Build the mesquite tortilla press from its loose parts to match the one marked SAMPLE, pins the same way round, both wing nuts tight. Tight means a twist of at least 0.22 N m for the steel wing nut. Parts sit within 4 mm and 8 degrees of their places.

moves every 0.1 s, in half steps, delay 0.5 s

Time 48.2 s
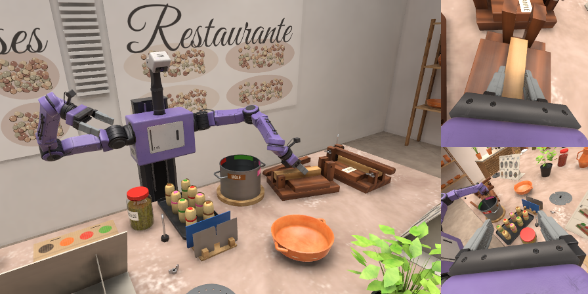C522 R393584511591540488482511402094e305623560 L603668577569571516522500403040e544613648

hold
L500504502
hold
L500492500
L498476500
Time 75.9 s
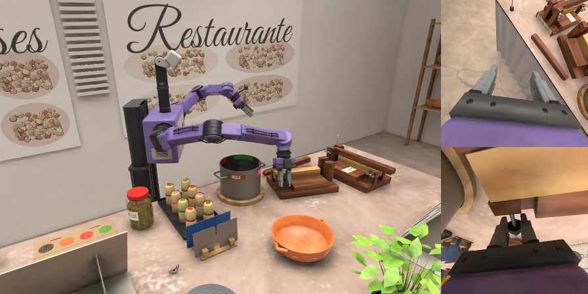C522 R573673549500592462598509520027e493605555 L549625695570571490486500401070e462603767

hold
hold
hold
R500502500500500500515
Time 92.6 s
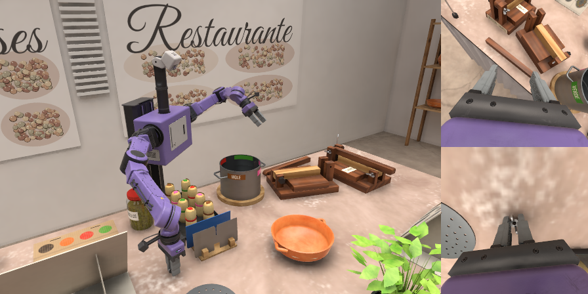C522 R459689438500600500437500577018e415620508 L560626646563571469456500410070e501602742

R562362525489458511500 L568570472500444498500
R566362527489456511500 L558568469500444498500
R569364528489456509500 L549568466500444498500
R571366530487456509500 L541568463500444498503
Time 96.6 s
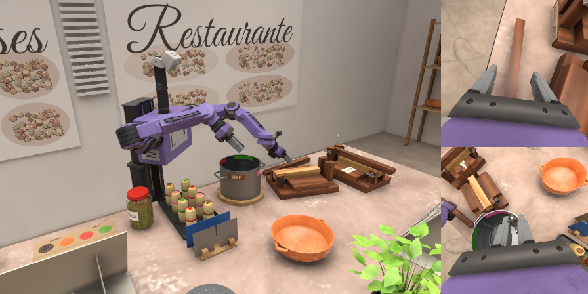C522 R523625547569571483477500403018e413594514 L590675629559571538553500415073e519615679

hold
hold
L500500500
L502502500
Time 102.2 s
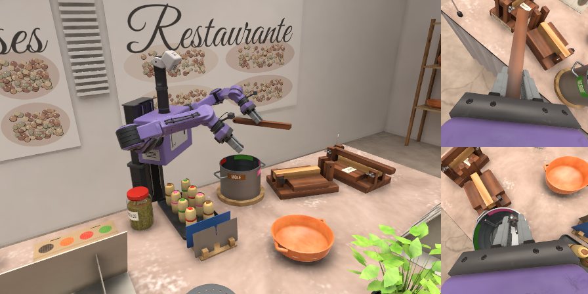C522 R523626549569570485479500402018e413595514 L557626655562571467453500411030e495606750

B494500527
R498498504 L498498504 B492500539
B490500549
R500498504 L498498504 B488499558
R500498502500498500500 B487499565
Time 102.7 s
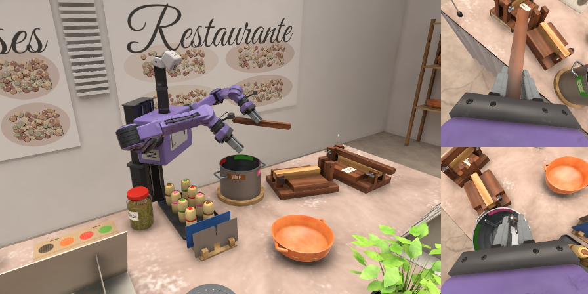C522 R524626550569570486480500402018e415595514 L557626656562571468454500411030e493606751

R500498502 B485499572
L496498502 B484499577
B483499582
R498498502 B483499584
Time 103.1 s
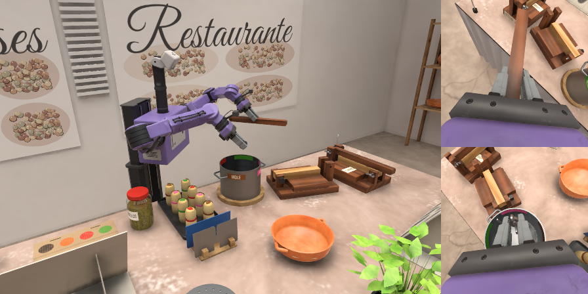C522 R531626564571570494491500400018e428595517 L551626674566571475465500406030e474606762

L498498502 B482499585
B482499584
B483499582
B484499578
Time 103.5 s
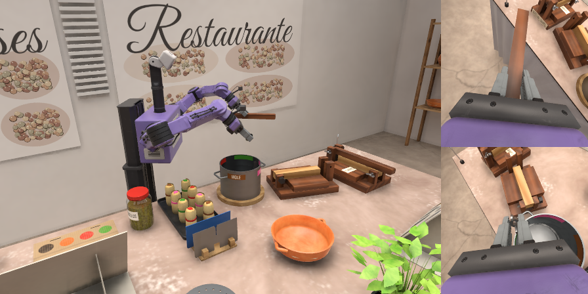C522 R538626589571571507510500400018e443595522 L538626700570571487482500402030e450606772

B485499573
L502498498 B487499565
R500500496 B488499557
B490499547
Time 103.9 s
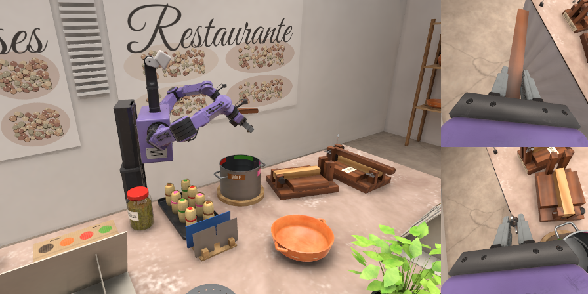C522 R540626626566571526536500407018e469595539 L511626734571571506509500400030e402606780

L502498496 B492499537
B495499526
R502500498 B497500514
R502500496 L504498498
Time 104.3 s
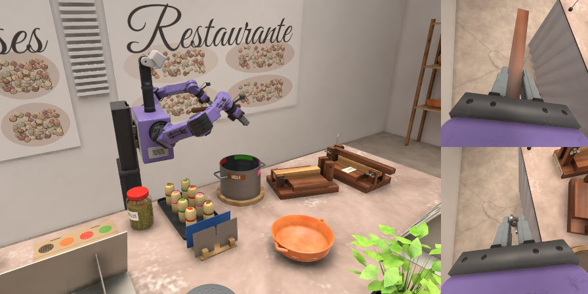C522 R536626652560571537552500415018e480595551 L488626752568571519526500404030e377606778

hold
hold
hold
R498500500500502500500
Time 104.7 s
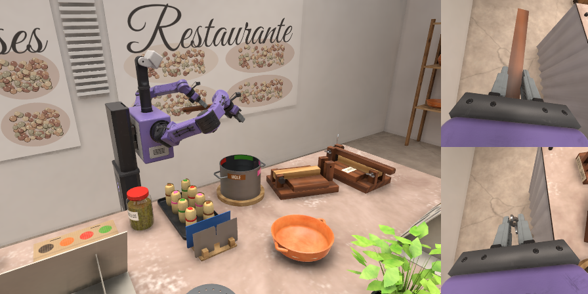C522 R531626667556570544562500422018e488595561 L471626761566571527538500407030e358606774

hold
R500500500
hold
hold
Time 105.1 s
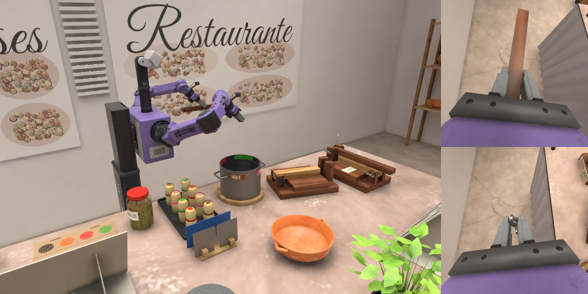C522 R531626667555570544562500422018e487595560 L472626761565571527538500408030e359606774

B501500500
B505500500
B512500500
B520500500
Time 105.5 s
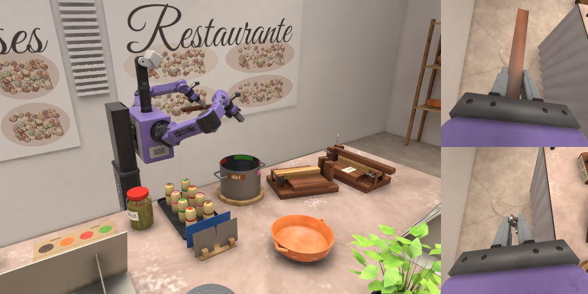C522 R531626667556571544561500421018e487595560 L472626761565571527538500407030e359606774

B527500500
B534500501
B541500501
B547500501
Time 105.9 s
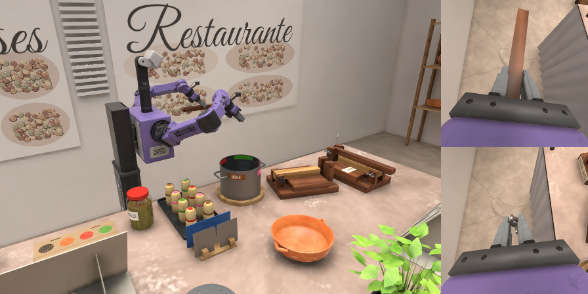C522 R532626668556570544561500421018e489595561 L473625761566570527538500407030e361606775

B552500500
B557500500
B562500500
B566500500
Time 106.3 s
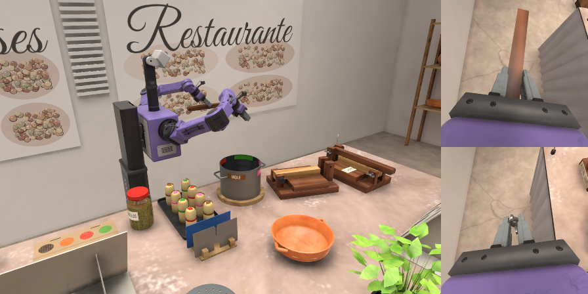C522 R544626675556570544561500421018e501595568 L484625768566571527538500407030e372606782

B570500500
B573500500
B575500500
B576500500
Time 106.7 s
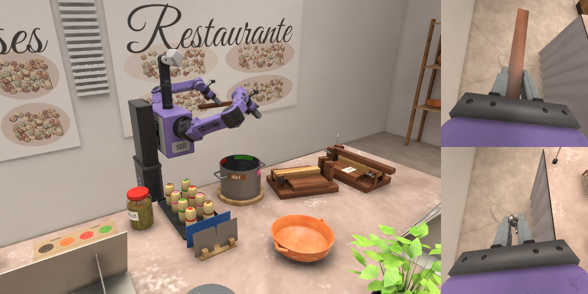C522 R564626686556570544562500421018e521595580 L504625780566571527538500407030e392606793

B577500500
B577500500
B577500500
B576500500
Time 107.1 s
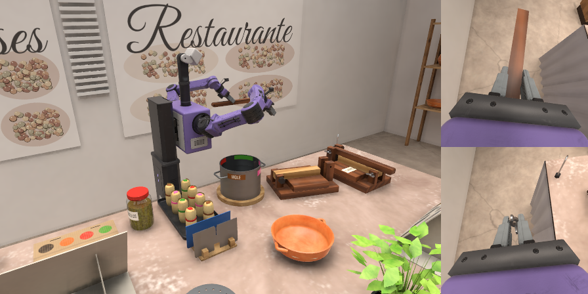C522 R590626701556571544562500421018e546595594 L530626795565571527538500407030e417606808

B574500500
B571500500
B568500500
B564500501
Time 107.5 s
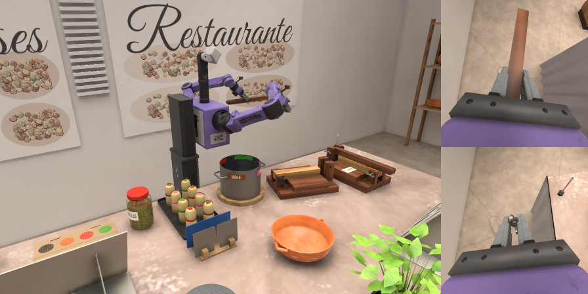C522 R617626717556571544562500421018e573595610 L557626811565571527538500407030e444606824

B559500501
B554500500
R496498498 B549500500
B543500500
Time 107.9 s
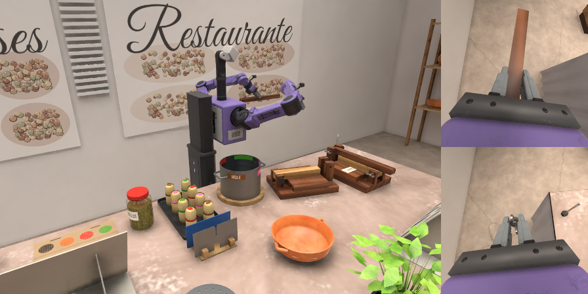C522 R640626730556571544562500421018e593595622 L580626824565571527538500407030e464606835

B537500500
B530500500
B523500500
B516500500
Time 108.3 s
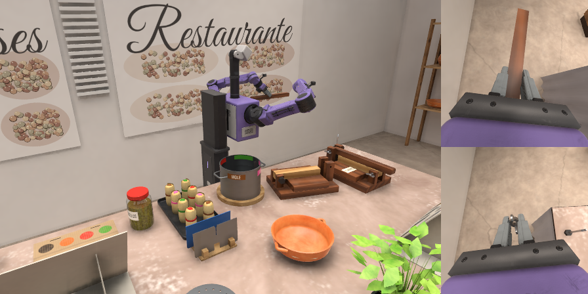C522 R660626742556571544562500421018e614595634 L600626836565571527538500408030e485606848

B509500500
hold
hold
hold
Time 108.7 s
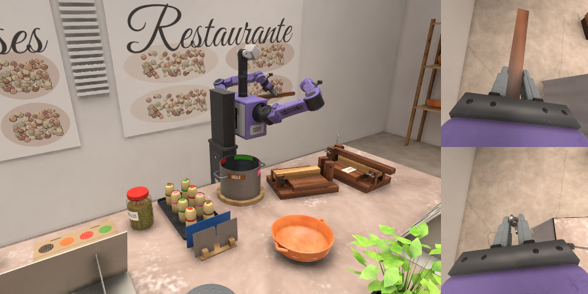C522 R673626750556571544562500421018e628595642 L613626843565571527538500408030e499606856

hold
hold
hold
B500500497
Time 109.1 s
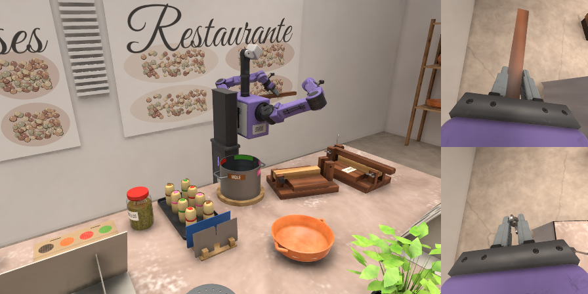C522 R675626751556571544562500421018e632595645 L615626845565571527538500408030e502606858

B500500493
B501500487
B501500481
B501500474
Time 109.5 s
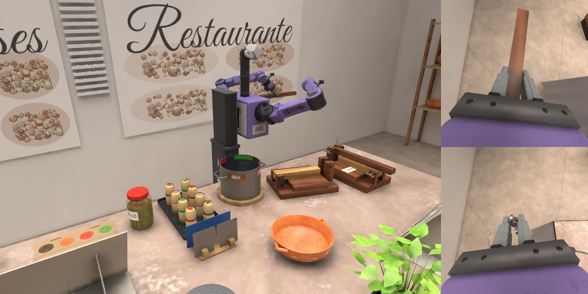C522 R675626751556571544562500421018e632595644 L615626845565571527538500408030e502606858

R500500498 L502498498 B501500469
B502500464
B502500459
R500500498 B502500454
